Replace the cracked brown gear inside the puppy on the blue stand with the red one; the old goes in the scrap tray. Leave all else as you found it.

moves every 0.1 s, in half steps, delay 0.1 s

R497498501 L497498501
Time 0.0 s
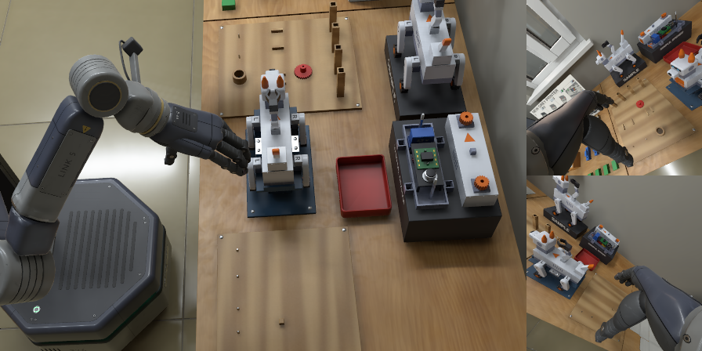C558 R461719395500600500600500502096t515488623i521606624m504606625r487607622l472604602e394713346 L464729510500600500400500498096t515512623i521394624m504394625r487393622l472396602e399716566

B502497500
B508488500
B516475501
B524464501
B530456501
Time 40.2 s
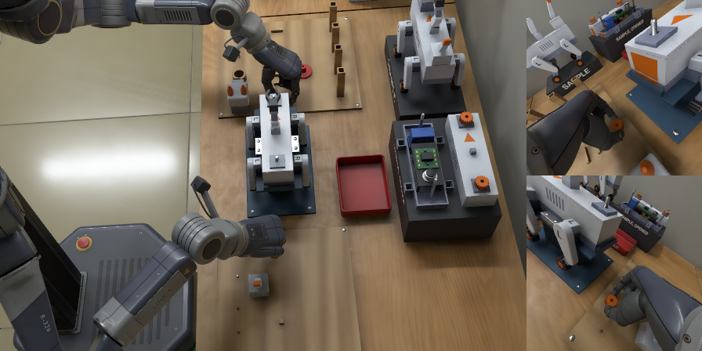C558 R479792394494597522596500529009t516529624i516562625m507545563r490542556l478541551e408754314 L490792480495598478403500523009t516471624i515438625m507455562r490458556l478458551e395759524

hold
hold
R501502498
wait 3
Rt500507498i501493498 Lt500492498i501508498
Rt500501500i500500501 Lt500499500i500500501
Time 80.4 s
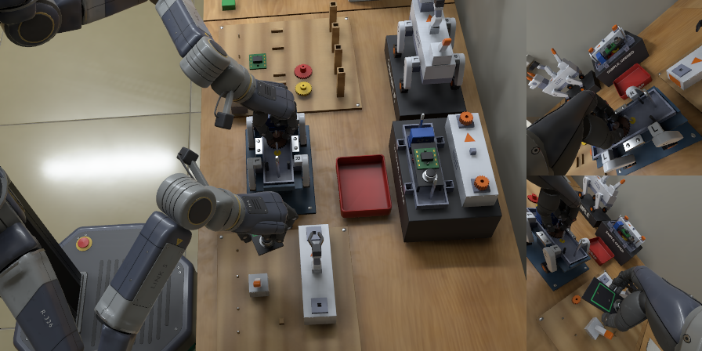C558 R482760383500600500593500537043t515515625i523573625m506574625r490541559l478541554e420740311 L488769440500600500400500496006t515468625i516437625m506457574r490460566l479461560e435732513

Li500505500
Li501505500
Lt500495499i500502499
Lt501490498i501505498m500500498r500500498l500500498
Lt501486496i501509496m500500497r500500497l501500497
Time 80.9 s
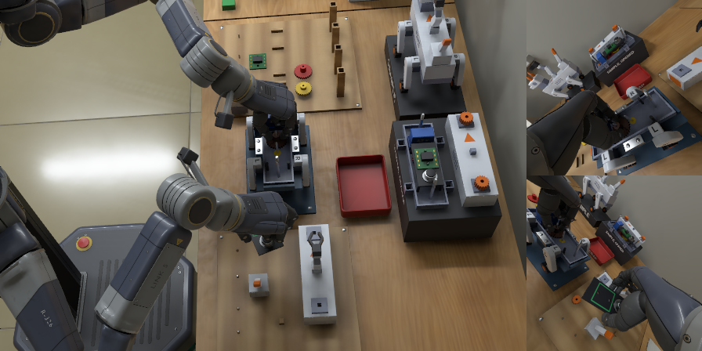C558 R482760383500600500593500537043t515515625i523573625m506574625r490541559l478541554e420740311 L488769440500600500400500496005t515469625i516443626m506457574r490460566l479461560e435731513

Li502510496m500500497
Li502511496m500500497r500500497l501499497
L499488502m500500497r500500497
L499476502m500500497l500500498
L498464499m500500497r500500497l500500498
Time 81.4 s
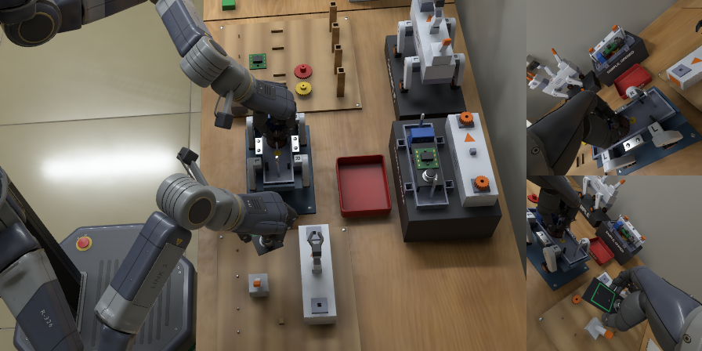C558 R482760383500600500593500537043t515515625i523573625m506574625r490541559l478541554e420740311 L488768440500600500400500496002t516467624i516443625m506456570r491460561l479460555e435731513

L498454499e512470499
L500452500m500500497r499499497l500499498e512468499
L507456499
L529470489m500500497l500499498
L553484480
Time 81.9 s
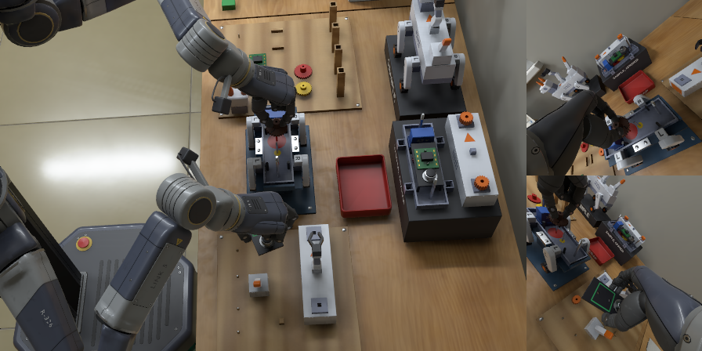C558 R482760383500600500593500537043t515515625i523573625m506574625r490541559l478541554e420740311 L488757440500600500400500496002t516466624i516443625m506456566r490459558l479459553e437725512

L575502470m500499498r500499499l500499499
L590520465e529496445
L592534464e529496440
L590542465m500500499r500499499
L584554467
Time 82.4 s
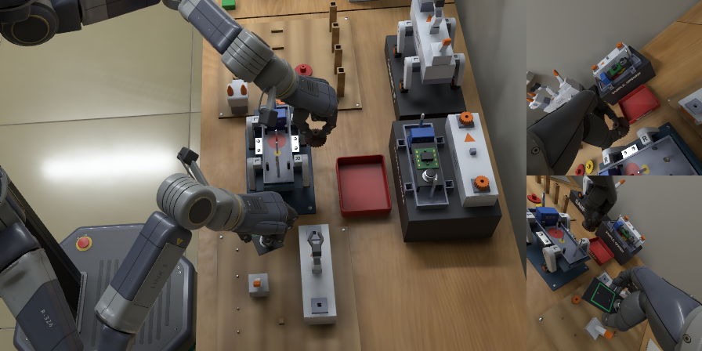C558 R482760383500600500593500537043t515515625i523573625m506574625r490541559l478541554e420740311 L509759432499600500400499496002t516466624i516443625m506455563r490458557l478458551e445722499

L578566471
L565580476
L550586481e503526444
L529584489e498526460
L512572497e495526476
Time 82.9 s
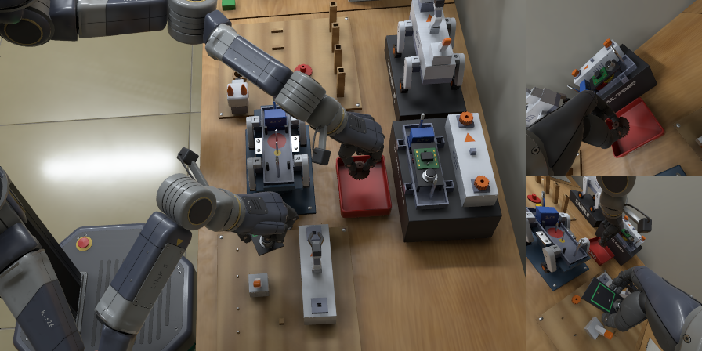C558 R482760383500600500593500537043t515515625i523573625m506574625r490541559l478541554e420740311 L529778424499600500400499496002t516466624i516443625m506455563r490458556l478458551e448727482

L502554501
L497534503
L497516501
hold
hold
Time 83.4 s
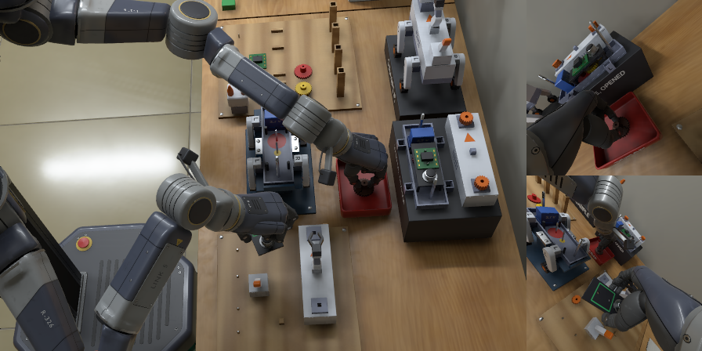C558 R482760383500600500593500537043t515515625i523573625m506574625r490541559l478541554e420740311 L531791423500600500400500496002t516466624i516443625m506455563r490458556l478458551e447732478

hold
L497498503t500494499i500505499
Lt501500500i500501500
Lt500502500i500499500
Lt500503500i500498500
Lt500503500i500496500
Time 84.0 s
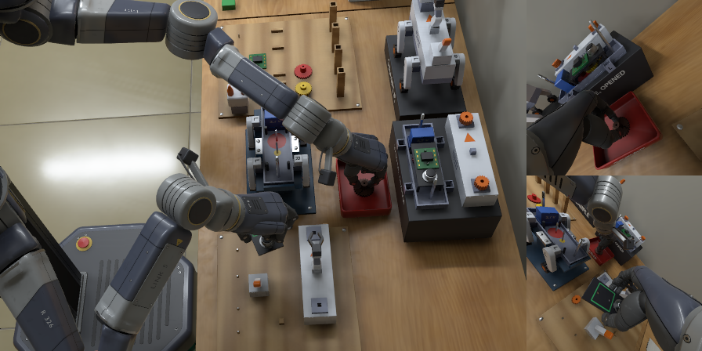C558 R482760383500600500593500537043t515515625i523573625m506574625r490541559l478541554e420740311 L531791424500600500400500496005t516468624i516442626m506455563r490458556l478458551e447732479

Lt500505500i500493500m500500502r500501502l500501501
Li499494500m500503504r500503503l500500503
Lt499502500i499495500m500500505r500501506l500501504
Lm500500504r500501504
Lm500498505r500500503l501502505
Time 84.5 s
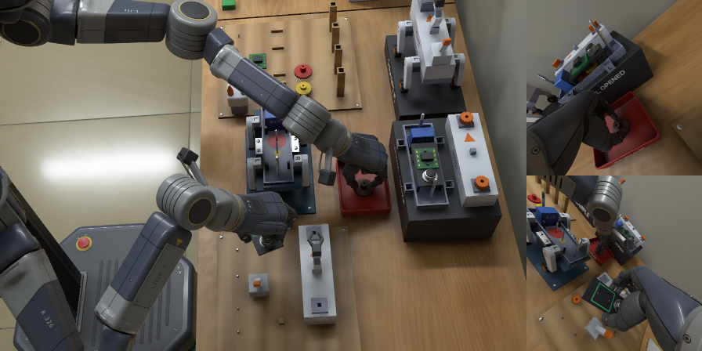C558 R482760383500600500593500537043t515515625i523573625m506574625r490541559l478541554e420740311 L531791423500600500400500496013t516473624i515434626m507457566r490460560l478459554e447732479

L497488501m500500506r500500502l501502503
L497470501r500500502l501501503
L496456505m500501503r500500502
L493454510r500500502
L489460530r500500502l500500501
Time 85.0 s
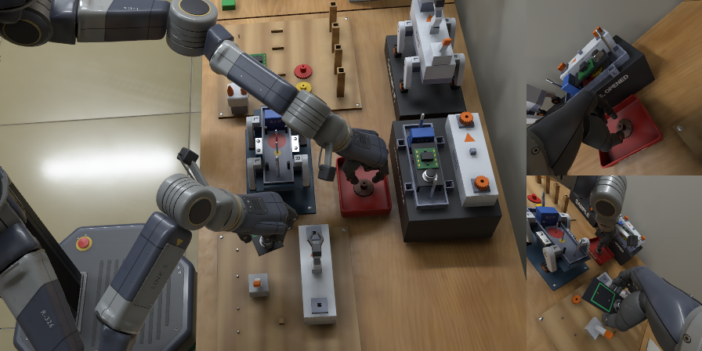C558 R482760383500600500593500537043t515515625i523573625m506574625r490541559l478541554e420740311 L530786424500600500400500497014t515473624i515432626m507456573r490460564l479461559e448731480

L479468556e491492560
L470474583e479500582
L463478599e468506593
L459484607e459508593
L459490607e452510588
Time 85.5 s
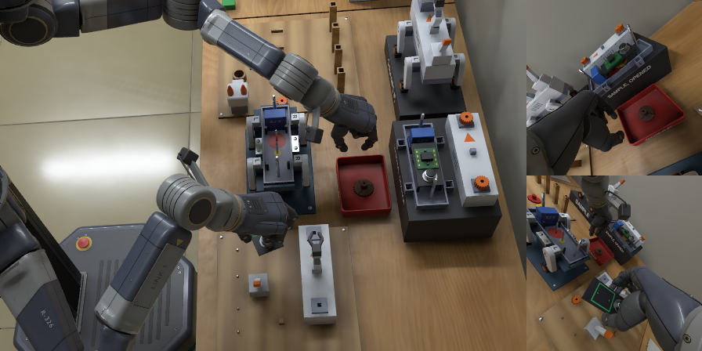C558 R482760383500600500593500537043t515515625i523573625m506574625r490541559l478541554e420740311 L525777440501600500400501496014t515473624i515432626m507457574r490460566l479461560e443730498

L459494607e447512581
L459494607e443510575
L459496607e437512568
L460500605e433510562
L460502605e431508557
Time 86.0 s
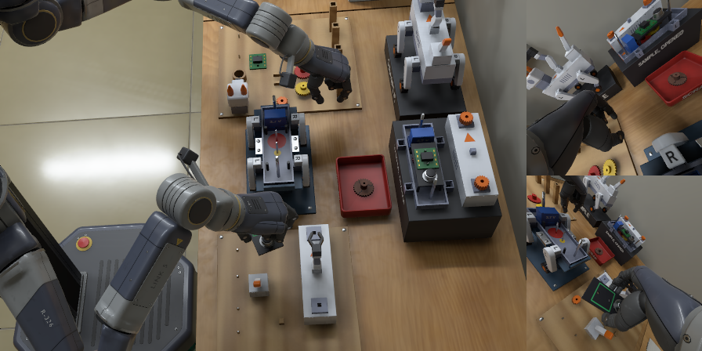C558 R482760383500600500593500537043t515515625i523573625m506574625r490541559l478541554e420740311 L514776469501600500400501496014t515473624i515432626m507457574r490460566l479461560e428733520

L459506607e430508550
L462512601e432510540
L466516588e439512530
L474522565
L486528537
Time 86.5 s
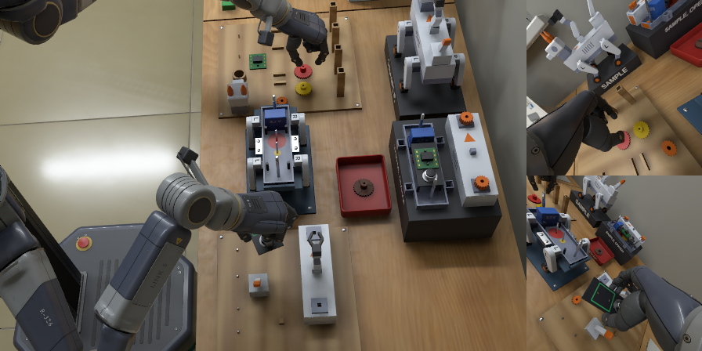C558 R482759383500600500593500537043t515515625i523573625m506574625r490541559l478541554e420740311 L504778497500600500400500496014t515473624i515432626m507457574r490460566l479461560e408736533

L494522515
L497510503
hold
hold
hold
L500516500
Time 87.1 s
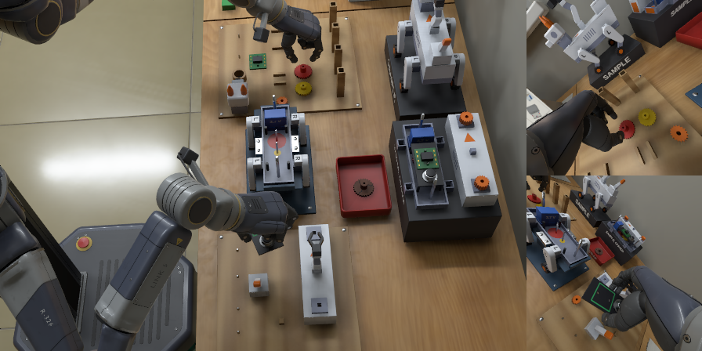C558 R482760383500600500593500537043t515515625i523573625m506574625r490541559l478541554e420740311 L502783502500600500400500496014t515473624i515432626m507457574r490460566l479461560e404738534

L500532500502500501500
L498532499
L498524499
L498514499
hold
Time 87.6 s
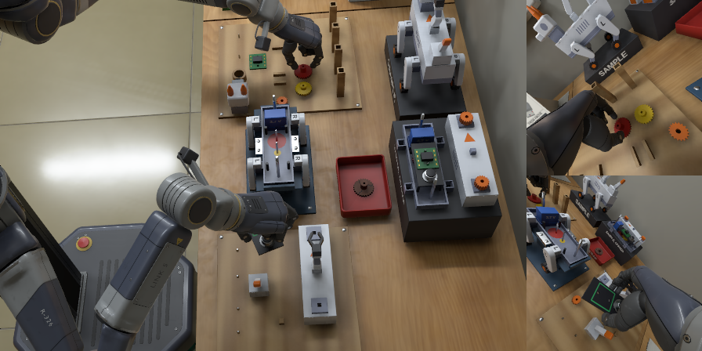C558 R482760383500600500593500537043t515515625i523573625m506574625r490541559l478541554e420740311 L502789502500600500400500496014t515473624i515432626m507457574r490460566l479461560e404741533

hold
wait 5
Lt500495500i500506500
L498498499
Lt500495500i500506500
Lt500495500i501506500
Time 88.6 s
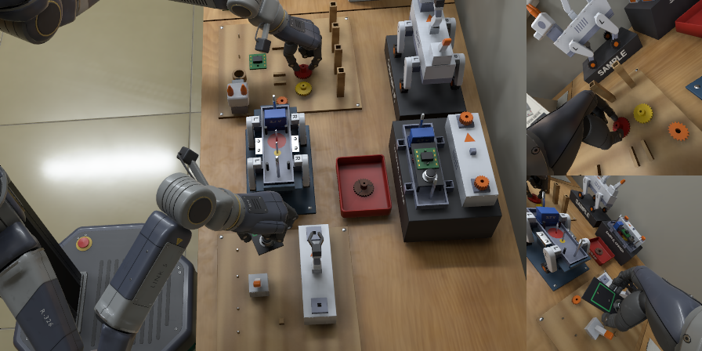C558 R482760383500600500593500537043t515515625i523573625m506574625r490541559l478541554e420740311 L502790502500600500400500496007t515469624i515437626m507457574r490460566l479461560e404742532

Lt500496500i501506500
L498498499t500495500i501506500
Lt500497499i500504499
Lt501492497i501508497m500500498r500499498l500500498
Lt501488496i502512495m500500497r500500497l501500497
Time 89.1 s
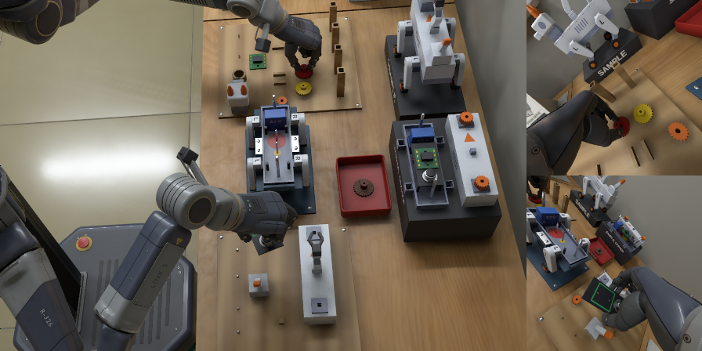C558 R482759383500600500593500537043t515515625i523573625m506574625r490541559l478541554e420740311 L502790502500600500400500496002t515467625i516442626m507457574r490460566l479461560e404742532

Lm500500497r500500497
L498494499t501488496i502512496m500500497r500500497l501499497
L498484499t501487496m500500497r500500497e505488504
L497466497m500500497r500500497l500500498e508480508
L496448494m500500497r500500497l500500498e509474509
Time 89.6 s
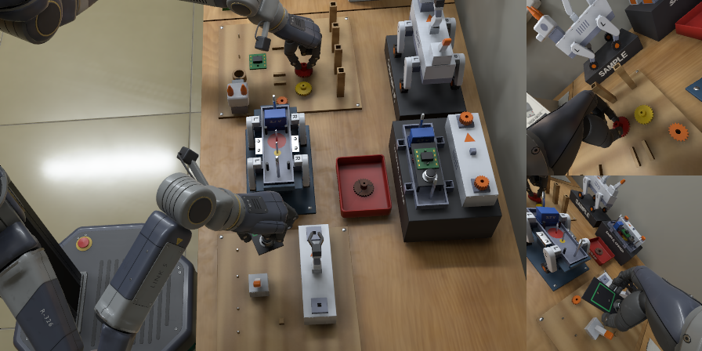C558 R482760383500600500593500537043t515515625i523573625m506574625r490541559l478541554e420740311 L502788502500600500400500496001t515465624i516442626m507456569r490460561l479460555e404741533

L496430485e514470508
L493416471m500500497r500499497l500499498e521462507
L488412453e527460503
L483416440m500500497l500499498e531460499
L481426428t501488497m500499498r499499499e538464493
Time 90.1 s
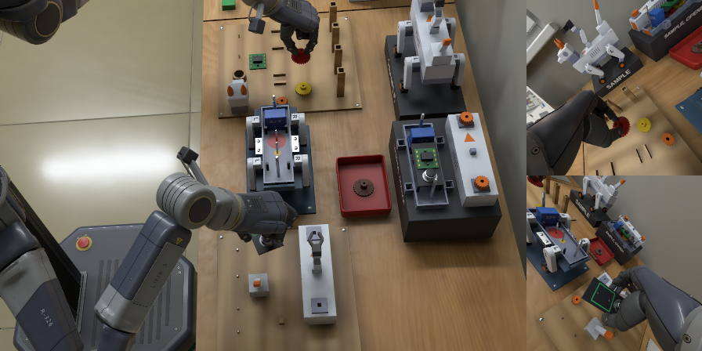C558 R482759383500600500593500537043t515515625i523573625m506574625r490541559l478541554e420740311 L501768494500600500400500496001t515465624i516442626m507456565r490459557l479459552e408732535

L481436419e542466488
L480446412e548468480
L477454409t501488496m500499499r500498499l500499500e551472474
L474464405e554476467
L476470402e556478462
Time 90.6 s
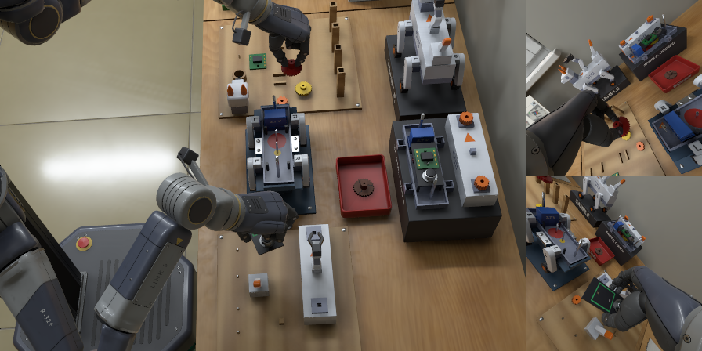C558 R482760383500600500593500537043t515515625i523573625m506574625r490541559l478541554e420740311 L495753471500600501400500496002t515465625i516442626m507455563r490457556l478458551e420723531

L476480400e558482453
L475494399e557488446
L475508408e550494446
L479522423e539506452
L486532448e524514465
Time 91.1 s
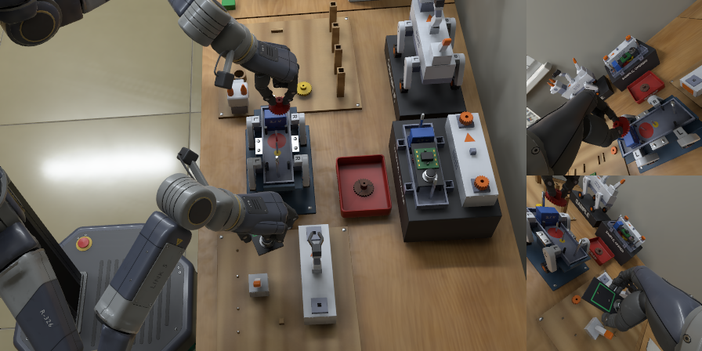C558 R482760383500600500593500537043t515515625i523573625m506574625r490541559l478541554e420740311 L489751445500600501400500496002t515465624i516442626m507454563r490457556l478458551e435718518

L492536473e509516484
L495528491
L496512500
L497502501
hold
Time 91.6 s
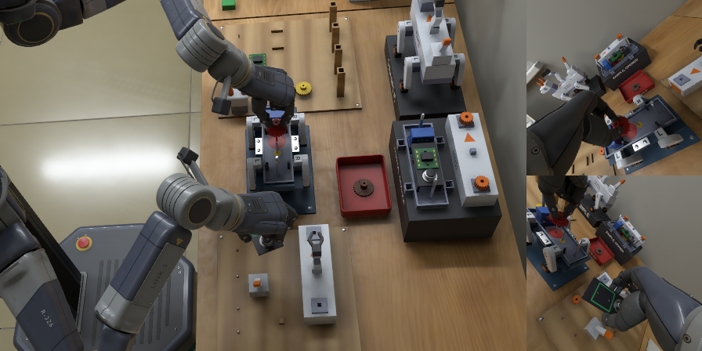C558 R482760383500600500593500537043t515515625i523573625m506574625r490541559l478541554e420740311 L488758440500600501400500496002t515465624i516442626m507454563r490457556l478458551e438721513

hold
L497506503501500498500
L495512507
L496516505
L497516503
hold
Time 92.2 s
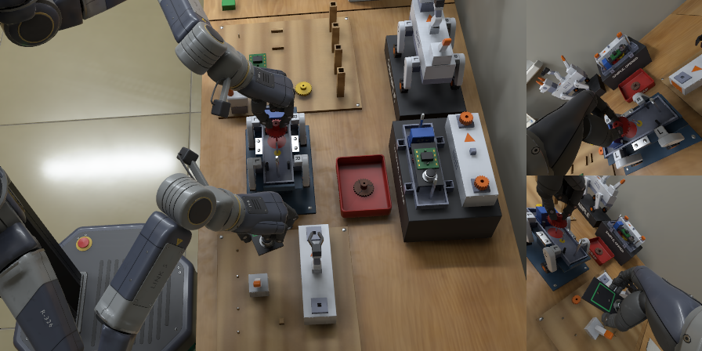C558 R482760383500600500593500537043t515515625i523573625m506574625r490541559l478541554e420740311 L487760440500600501400500496002t515465624i516442626m507454563r490457556l478458551e437723513

hold
hold
L498516499
L498534499
L499536502501500498500
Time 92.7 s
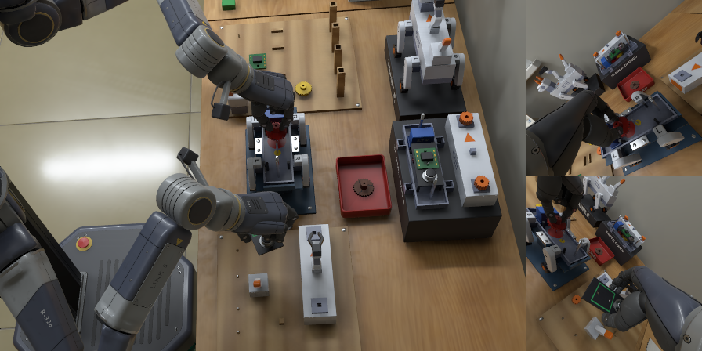C558 R482760383500600500593500537043t515515625i523573625m506574625r490541559l478541554e420740311 L487763440500600501400500496002t515465624i516442626m507454563r490457556l478458551e437724513

L499528502
L497514501
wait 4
L499500502
hold
hold
Lt500491497i502509497
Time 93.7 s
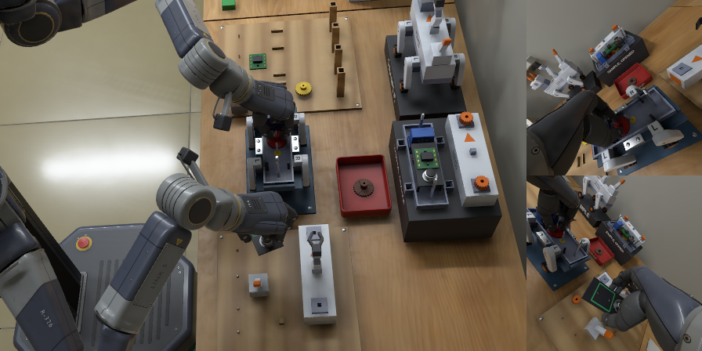C558 R482760383500600500593500537043t515515625i523573625m506574625r490541559l478541554e420740311 L487769440501600501400501497002t515465624i516443626m507454563r490457556l478458551e435728514

Lt500497499i501503499
Lt500501500i500499500
Lt500502500i499498500
L497500501t500503500i499497500
Lt500504500i499496500
Lt500505500i499493500m500502504r500502504l501502503
Lt500503500m500503505r500501503l500501503
Li500497500m500501505r500502507l500502505
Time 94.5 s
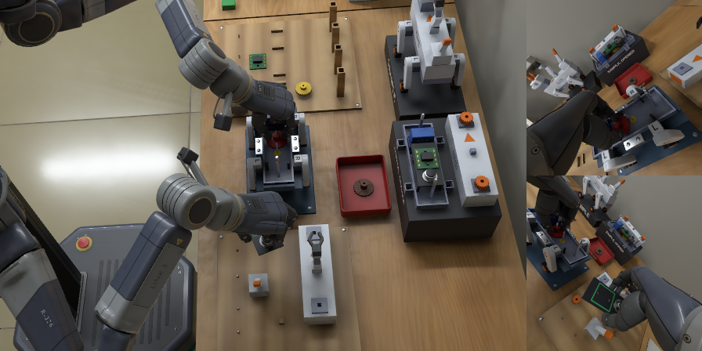C558 R482760383500600500593500537043t515515625i523573625m506574625r490541559l478541554e420740311 L487769440501600501400501496010t515471625i515437626m507455563r490457557l478459552e435728514

Lr500501504l500501503
Lm499500502r500500504
L497492501m499500502r500500502l501500502
L497484501m500500502r500500502
L499480502m500500502r500500502e504484502
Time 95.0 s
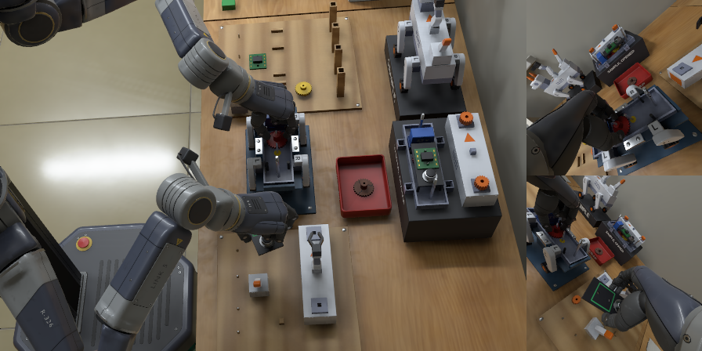C558 R482760383500600500593500537043t515515625i523573625m506574625r490541559l478541554e420740311 L487769440501600501400501496012t515473625i515434626m506457569r490459564l478460557e435728514

L497482501m500500502r500500502l500500502
Lm500500502r500501501
L498496499m500500502
Lm500500502
Lm500500502
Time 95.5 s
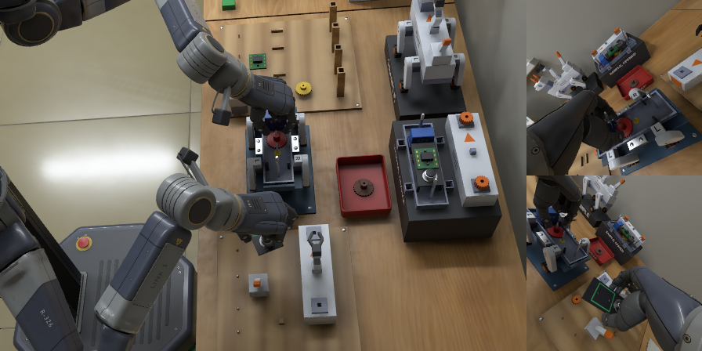C558 R482760383500600500593500537043t515515625i523573625m506574625r490541559l478541554e420740311 L487765440501600501400501496012t515473625i515434626m506457573r490460566l478461560e436725514

hold
Lt499504501i499494501
Lt499516502i499481502
Lt500529501i500469500
Lt501533498i501469497
Lt501524496i501480496
hold
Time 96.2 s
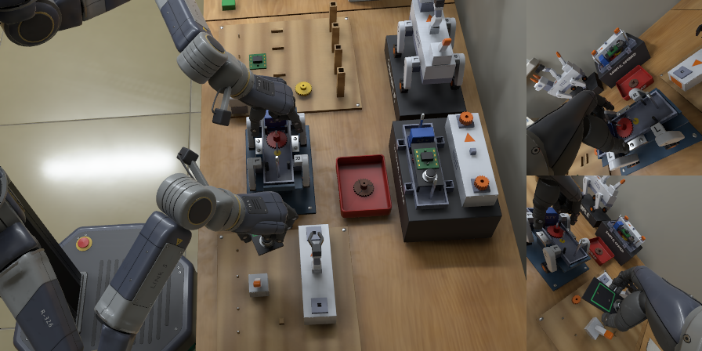C558 R482760383500600500593500537043t515515625i523573625m506574625r490541559l478541554e420740311 L487765440501600501400501496055t515500626i515403626m507457574r490460566l478460560e436725514

hold
hold
L498480504t500491501i500504501
L500462509t500485501i500511502
L504456521t500485498i500514501
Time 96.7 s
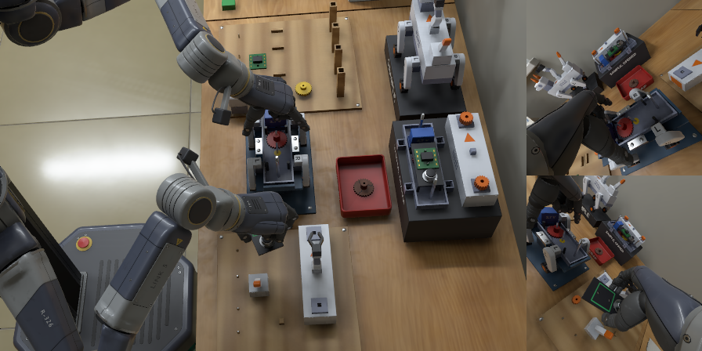C558 R482760383500600500593500537043t515515625i523573625m506574625r490541559l478541554e420740311 L487764441501600501400501496069t515510623i515396624m507457574r490460566l478460560e436725514

L508458536t500488492i500513495
L513472554499500497500t501487483i500511489e475484537
L518488567t501490485i501512483
L521504575t500488490i501511487
L522518578t500489497i501510494
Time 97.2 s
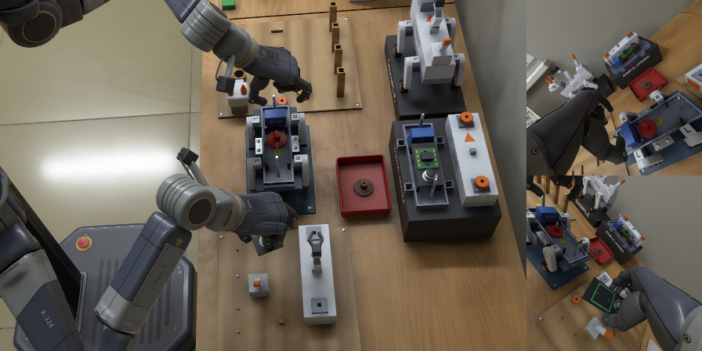C558 R482760383500600500593500537043t515515625i523573625m506574625r490541559l478541554e421740311 L491755452502600501400502496033t517486610i516419614m507457574r490460566l478460560e431721521

L522530580499500497500t501489499i501510499
L522538578t500499500i500501500e447524536
L520546574t500500499i500502499m500500498r500500499l501500499e453522527
L519552570501500498500t500501500i500504500m500499500r500500501l500501500e455528522
L518558563t500498500e460532515
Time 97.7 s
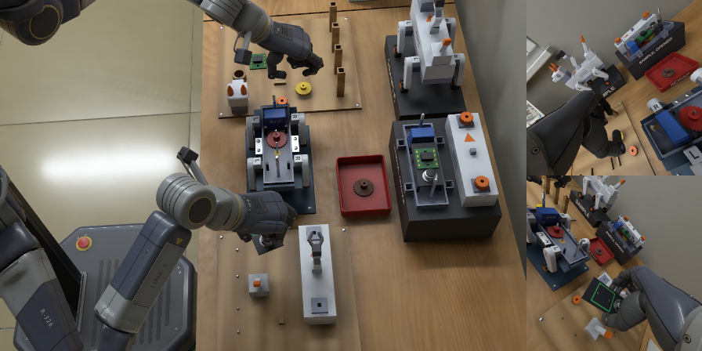C558 R482759383500600500593500537043t515515625i523573625m506574625r490541559l478541554e420740311 L497764473503600500400503497018t517476606i517429608m507457573r490460566l479461559e418727531

L516560557499500497500t500496500r500500501e465530509
L514562548499500497500t500498499i500501499r500500499e472532503
L510562537t501496499i501503498m500500498r500500498l501499498e478530499
L504550521501500498500t500502500i500501500m500500501r500499500l501500500e486526496
L500536509t500499500i500503500m500501500r500500499l501500500e491518496
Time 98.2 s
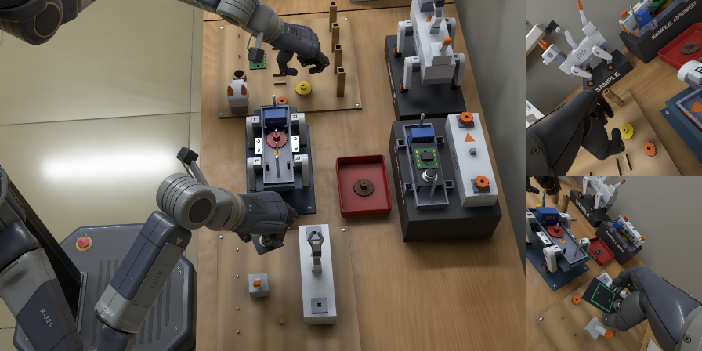C558 R482760383500600500593500537043t515515625i523573625m506574625r490541559l478541554e420740311 L502781487505600500400505497012t517472605i518435607m507456573r490460565l478461559e409736533

L499520502t500500501i500499501m500500501r500500501l500500501
Lt500498500i500501500
Lt500500501i500498501
Li500499500
hold
hold
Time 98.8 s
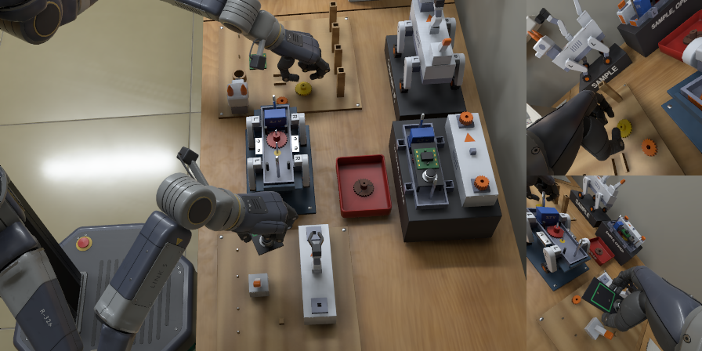C558 R482760383500600500593500537043t515515625i523573625m506574625r490541559l478541554e420740311 L502786488505600500400505497011t517472607i518435607m507456574r490460566l479461560e408738532

hold
L498496499
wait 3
L496516498
L495532498
L496534498
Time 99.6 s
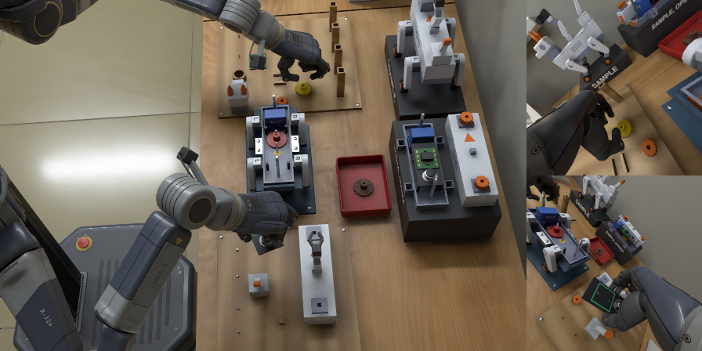C558 R482759383500600500593500537043t515515625i523573625m506574625r490541559l478541554e420740311 L502787488505600500400505497011t517472607i518435607m507456574r490460566l479461560e408739532

L498526499
L498514499
hold
hold
hold
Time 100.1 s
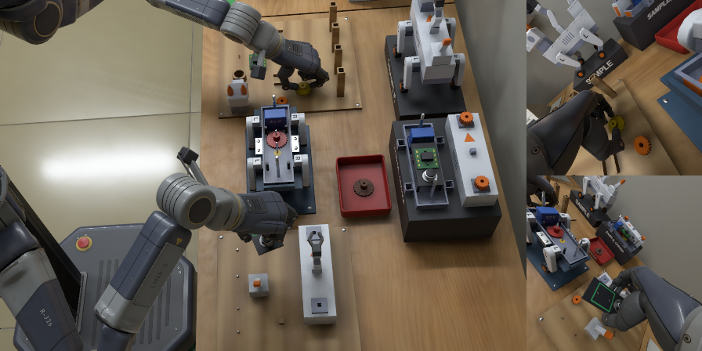C558 R482760383500600500593500537043t515515625i523573625m506574625r490541559l478541554e420740311 L502793488505600500400505497011t517472607i518435607m507456574r490460566l479461560e407742531

Lt500495499i500505500
hold
Lt500496500
Li500505500
Lt500499500
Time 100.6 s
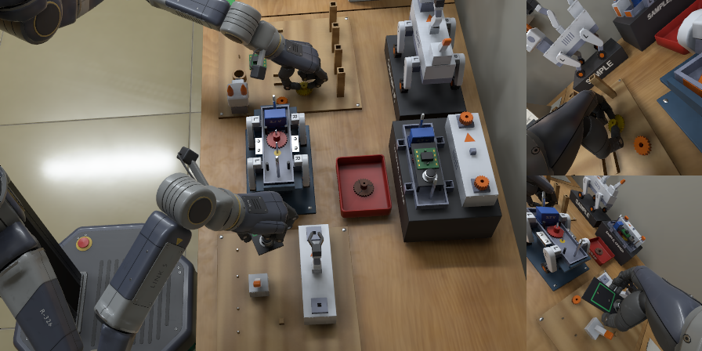C558 R482760383500600500593500537043t515515625i523573625m506574625r490541559l478541554e420740311 L502793488505600500400505497005t517467606i518439608m507456574r490460566l479461560e407742531

Lt500498500i500502500
Lt500500499i500501499
Lt501498498i501503498m500500497r500500497l500500498
L497494501l501500497
L497484501t501496498i501505498m500500497r500500497
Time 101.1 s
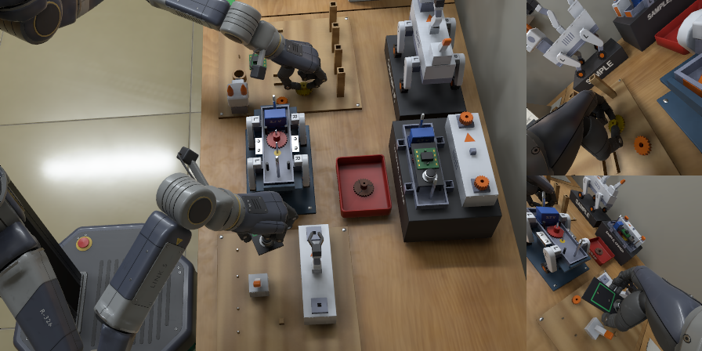C558 R482760383500600500593500537043t515515625i523573625m506574625r490541559l478541554e420740311 L502793488505600500400505497003t517467606i518441608m507456573r490460565l479461559e407742531

L497464497t500496499m500500497r500500497l501499497e508480508
L496444494m500500497r500500497e513470510
L495424482m500500497r500500497l500500498e518464508
L490408467m500500497r500500497l500500498e526458505
L487406450m500500497l500500498e536456498
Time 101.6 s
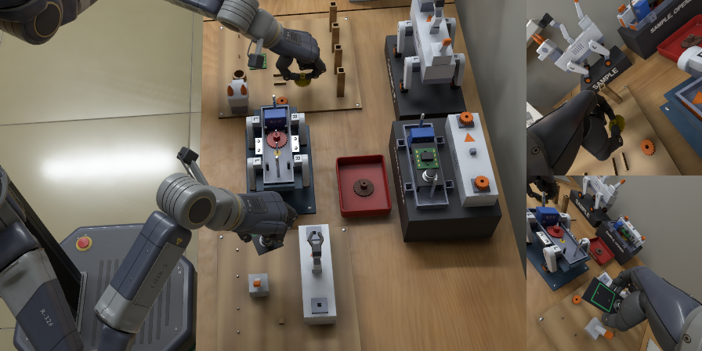C558 R482759383500600500593500537043t515515625i523573625m506574625r490541559l478541554e420740311 L502782486505600500400505497002t518466606i519442608m507456568r490460561l479460555e409736533

L483412435500500500500m500500497r500499497l500499498e543460491
L479424423e549462482
L476434415m500499498l500499499e556466472
L475446408r499499499l500499499e560468463
L473458403e565470452
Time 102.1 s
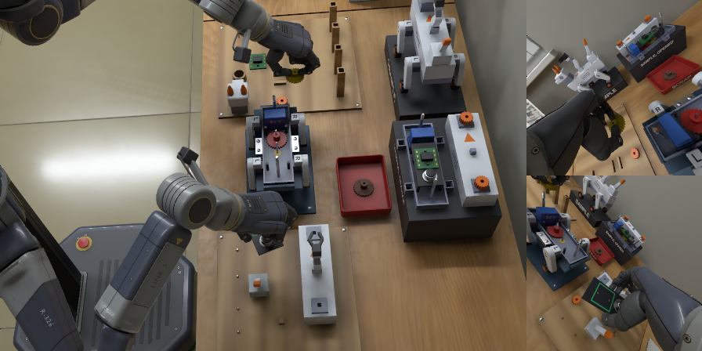C558 R482759383500600500593500537043t515515625i523573625m506574625r490541559l478541554e420740311 L497760469505600500400505497002t518466606i519442608m507456564r491459557l479459552e420726530

L471470398e564480445
L472482396r500498499e563482436
L473498403
L475520417
L482534442
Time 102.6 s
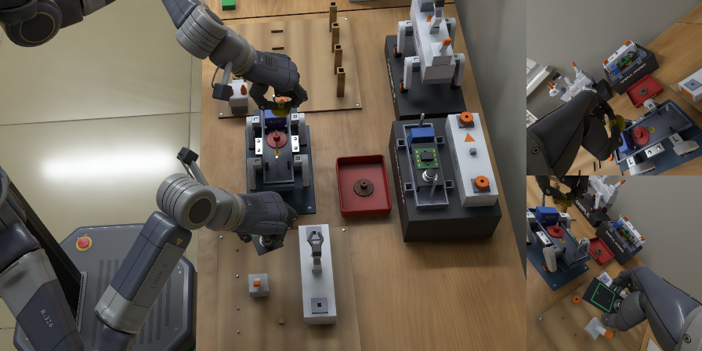C558 R482760383500600500593500537043t515515625i523573625m506574625r490541559l478541554e420740311 L490753441505600500400505497002t518466606i519442608m507455563r490457556l478458551e437720514

L491540472
L497530492
L498514499
hold
L497498501
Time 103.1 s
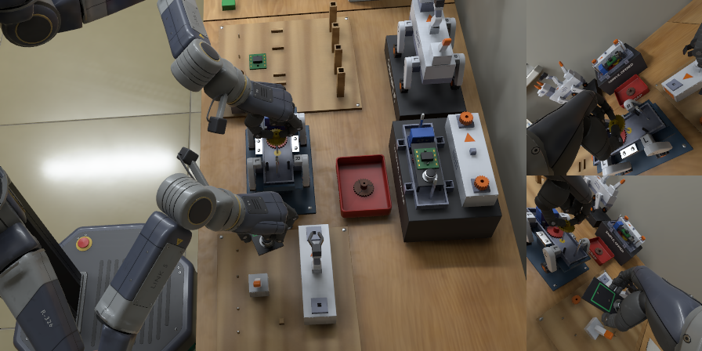C558 R482760383500600500593500537043t515515625i523573625m506574625r490541559l478541554e420740311 L488761433505600500400505497002t518466606i519442608m507455563r490457556l478458551e440724508

hold
hold
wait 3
L498506504501500498500
L496514505
L497516503e498502499
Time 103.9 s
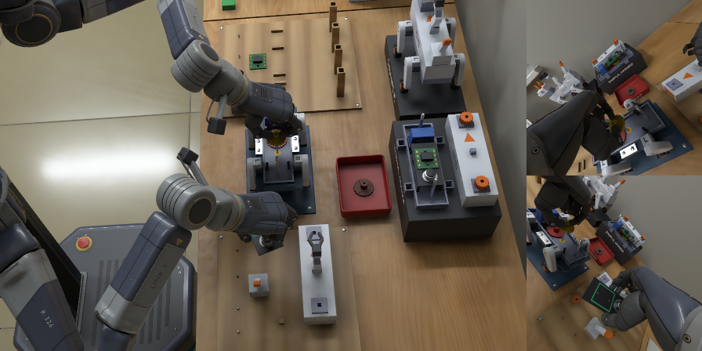C558 R482760383500600500593500537043t515515625i523573625m506574625r490541559l478541554e420740311 L488762433506600500400506497002t518466606i519442608m507455563r490457556l478458551e440724508

L497514501
hold
L497502501
hold
hold
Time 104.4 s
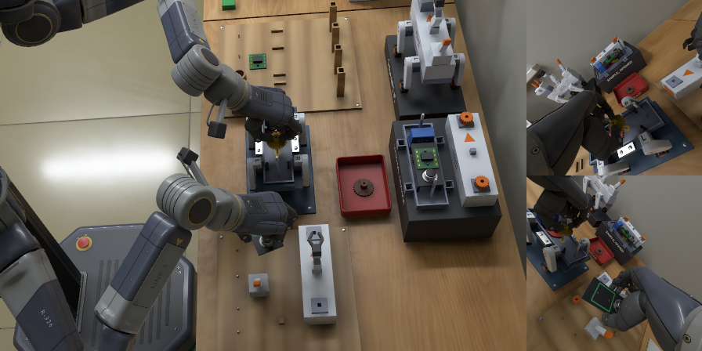C558 R482760383500600500593500537043t515515625i523573625m506574625r490541559l478541554e420740311 L488764434506600500400506497002t518466606i519442608m507455563r490457556l478458551e439725509

L497518501
L498534499
L498536499
L497528501
L497514501
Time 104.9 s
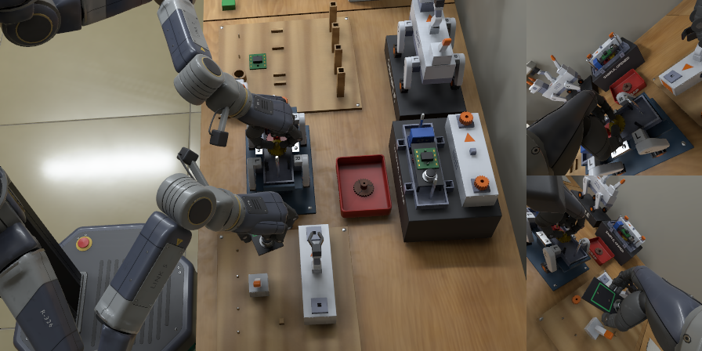C558 R482760383500600500593500537043t515515625i523573625m506574625r490541559l478541554e420740311 L488771433506600501400506497002t518466606i519442608m507455563r490457556l478458551e438729509

hold
hold
Lt500498499i500503499
Lt500500499i500501500
Lt500502500i500498500
Lt500503501i500497500
